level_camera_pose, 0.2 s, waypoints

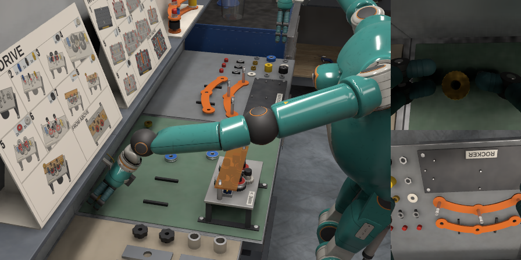R 313 666 1793, 0 100 0, -22 0 -98, 126, tips 0 -75 146, 12 74 147, -12 74 147. L -269 911 1141, -59 80 2, 24 16 96, 37, tips 0 27 130, 12 -26 131, -12 -27 131. Base. Camera 919, 0 52 86, 100 0 0
R578667698500600500478500402126t500500500i500500500m500500500 L433728535441580502524516596037t500500500i500500500m500500500 B500500500

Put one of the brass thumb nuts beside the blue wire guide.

Lt500501499
